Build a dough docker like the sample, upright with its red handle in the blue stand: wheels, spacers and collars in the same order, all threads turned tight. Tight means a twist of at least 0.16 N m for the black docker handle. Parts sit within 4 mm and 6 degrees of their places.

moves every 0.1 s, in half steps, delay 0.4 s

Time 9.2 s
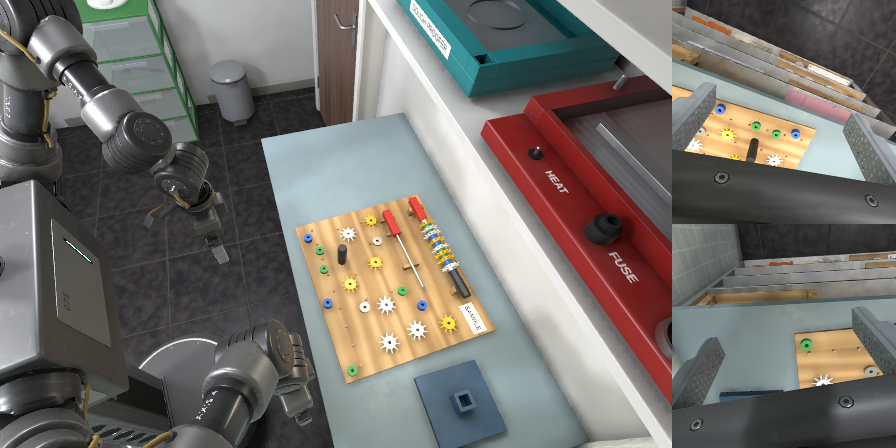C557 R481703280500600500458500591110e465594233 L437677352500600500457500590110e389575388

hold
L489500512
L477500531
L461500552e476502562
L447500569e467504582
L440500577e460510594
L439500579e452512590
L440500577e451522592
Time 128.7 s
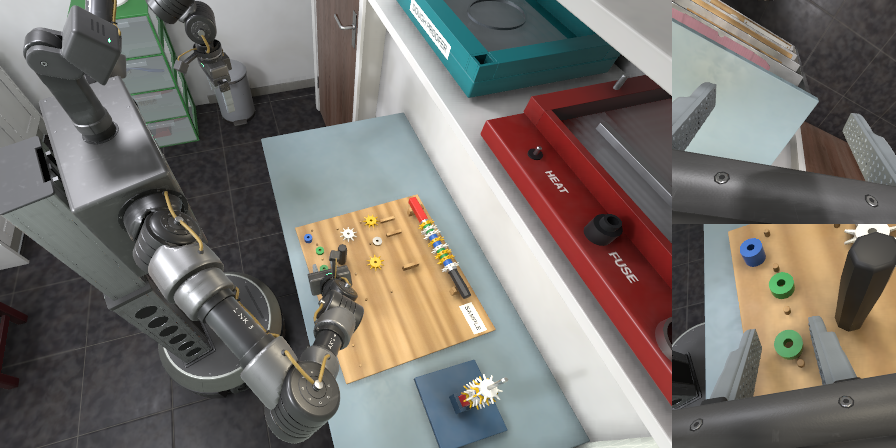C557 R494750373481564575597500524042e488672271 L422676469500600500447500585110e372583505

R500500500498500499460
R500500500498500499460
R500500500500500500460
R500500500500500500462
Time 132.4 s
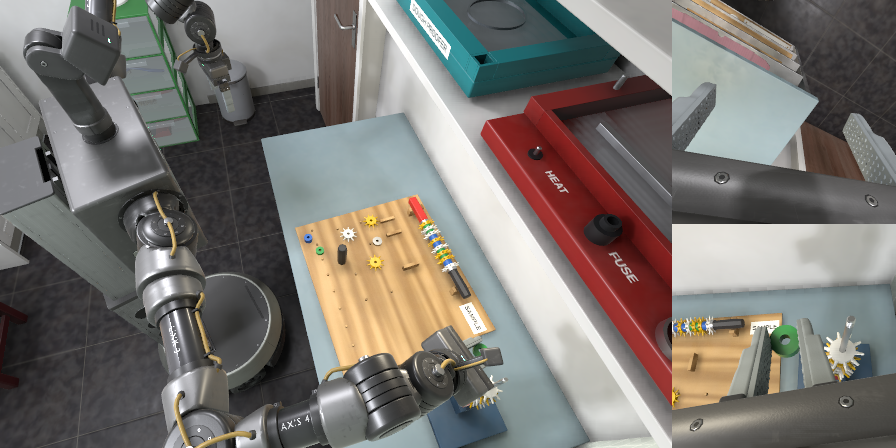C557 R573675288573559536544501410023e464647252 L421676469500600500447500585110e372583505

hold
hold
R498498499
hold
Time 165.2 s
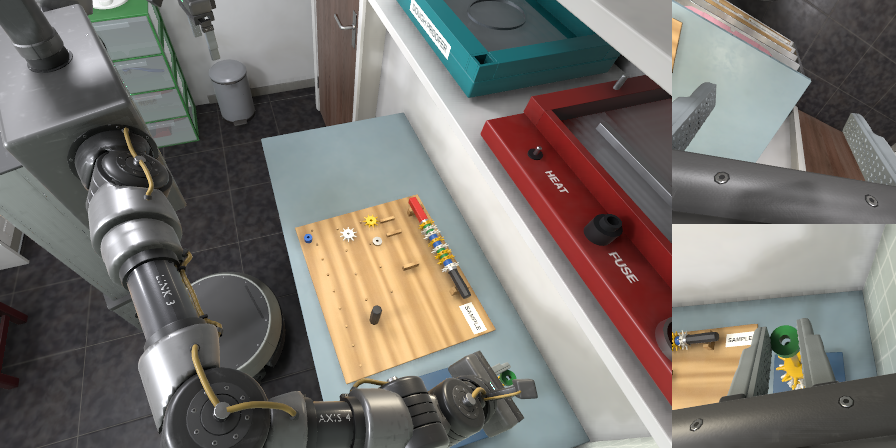C557 R580677281574559533541500409023e470612255 L421637469500600500447500585110e372543505

R496510500
R496512498
R498512499
R500510500
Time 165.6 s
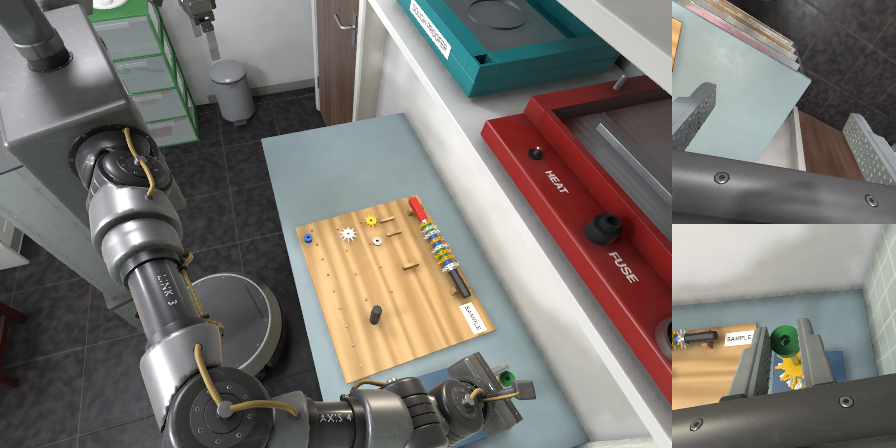C557 R580679281574559533541500409023e470612255 L421637469500600500447500585110e372543505

R500508500
hold
hold
hold
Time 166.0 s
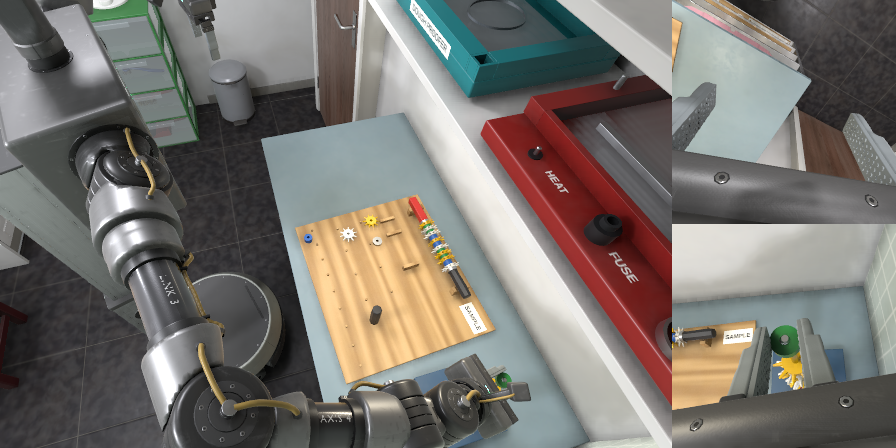C557 R580681280574559533541500409023e471613256 L421637469500600500447500585110e372543505

R500518500497500505500
R502536501496500512500
R504548502496500512500
R506548501496500507500
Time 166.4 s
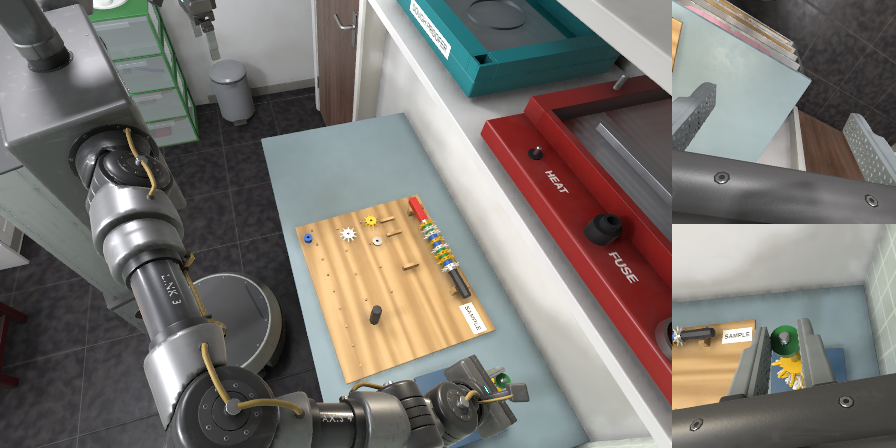C557 R580682280574559533541500409023e471613256 L421637469500600500447500585110e372543505

R503540499
R500528500500500500519
R497512501500500500500
hold
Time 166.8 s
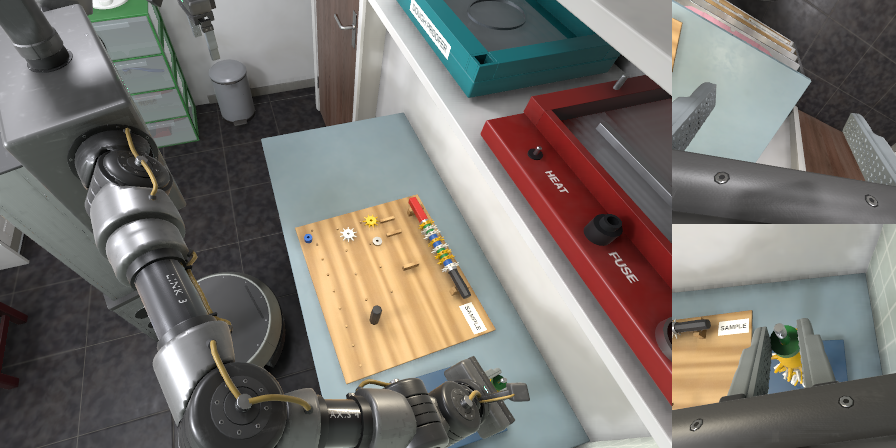C557 R580688280570564532541500409023e474615257 L421637469500600500447500585110e372543505

hold
R498498499
R487486495
R472474489
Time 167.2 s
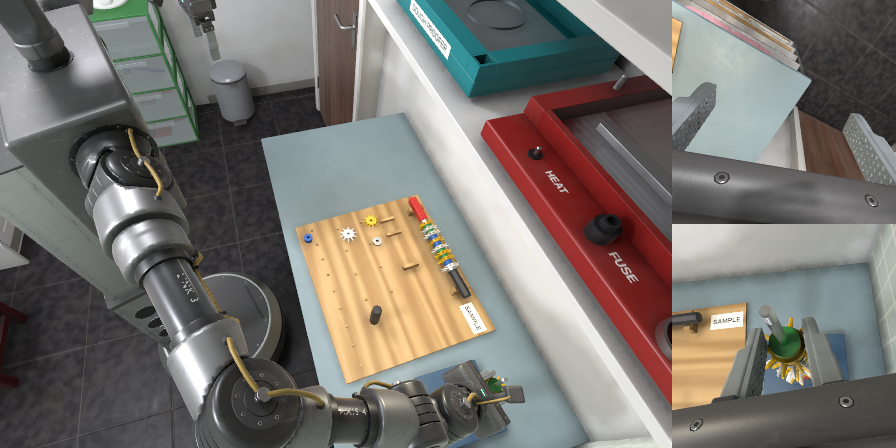C557 R580694280569565532541500409042e476618259 L421637469500600500447500585110e372543505

R440474486
R417486494500500500507
R428508532500498500500
R453528575500496500500
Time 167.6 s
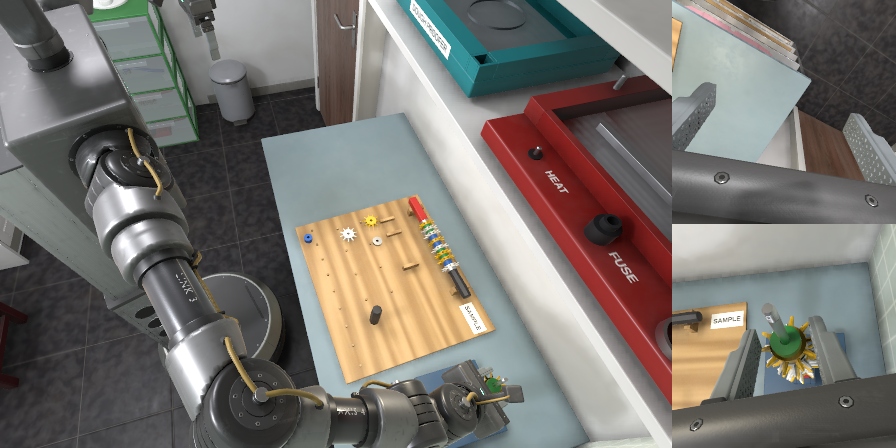C557 R579693280569565531541500409042e473615257 L422637469500600500447500585110e372543505

R470542602500494500500
R476544608500494500500
R477542606502494501500
R474540602
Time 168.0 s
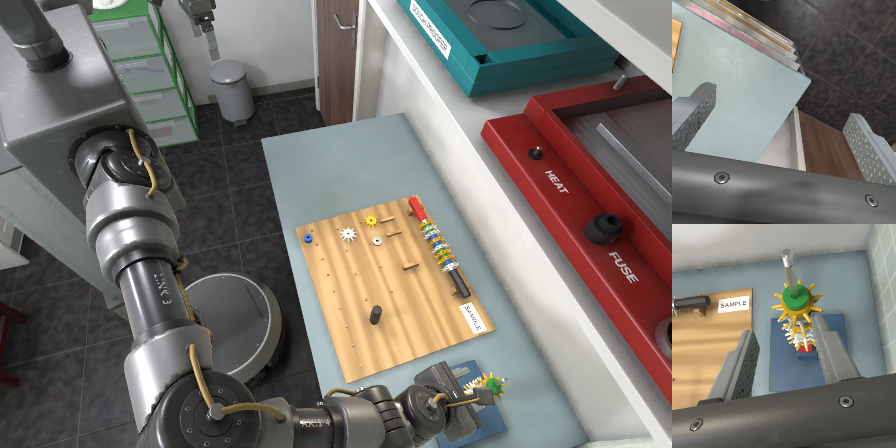C557 R566691280569565531541500409049e466609253 L421636469500600500447500585110e372543505

R471538600500496500500
R470538602500494500500
R474540602500494500500
R474542602500494500500
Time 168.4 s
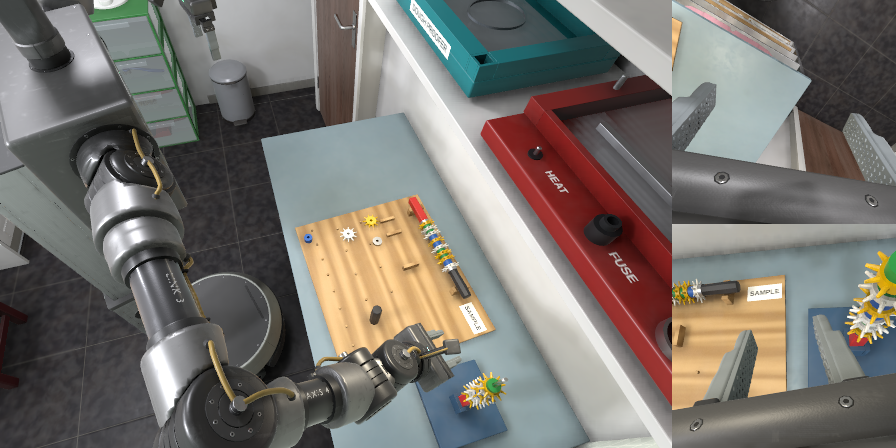C557 R560700305568565534545500411049e472615256 L422637470500600500447500585110e372543505

R473542604
R473540604501496498500e541554542
R472538603501496498500
R473538604500494500500
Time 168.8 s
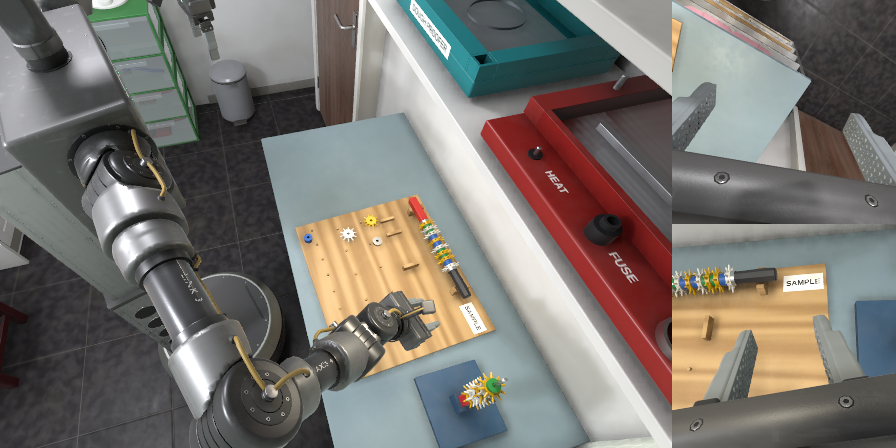C557 R555707323567565536548500412049e477621260 L421637469500600500447500585110e372543505

R473540601
R474542602500496500500
R473542604500494500500
R473540601500494500500e530558571
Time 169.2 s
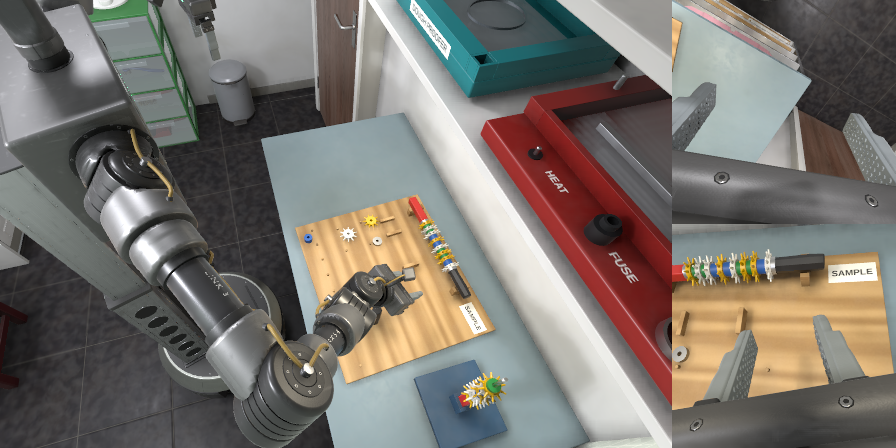C557 R549716345566564539551500414049e486633269 L421637469500600500447500585110e372543505

R473538601500496500500
R472540603500496500500
R473540604501496498500
R473540601501496498500
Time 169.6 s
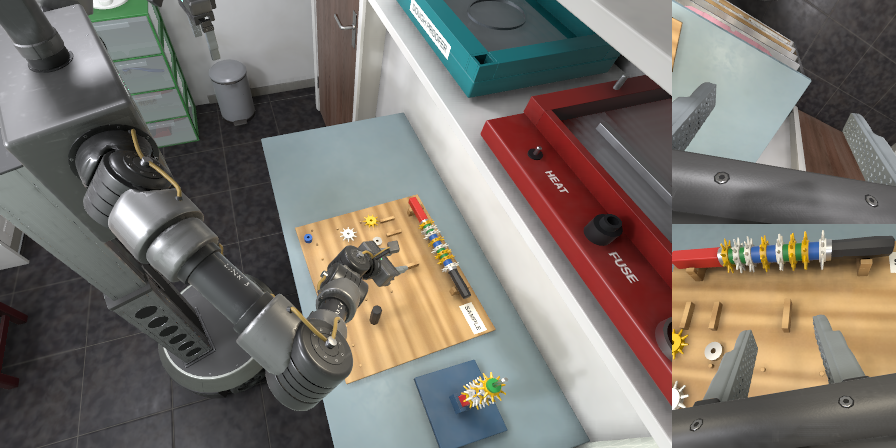C557 R544726368564565541554500416049e494649285 L422637469500600500447500585110e372543505

R473540601500494500500
R473540601
R475536598500496500500
R476534587500496500500
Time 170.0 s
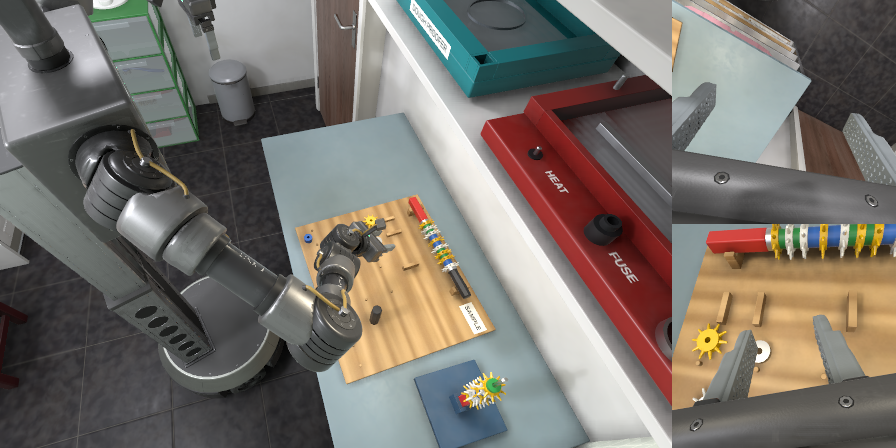C557 R539733387563564543556500417049e497658297 L421637469500600500447500585110e372543505

R485520553
hold
hold
hold
